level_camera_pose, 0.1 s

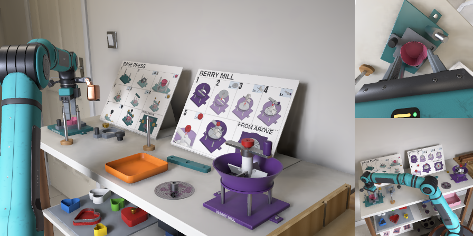R -461 380 1521, 0 100 0, 5 0 100, 63. Camera 444, -1 26 97, 100 2 0
R385595630500600500505500600063

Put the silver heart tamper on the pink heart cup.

R386581625500600500503500600044
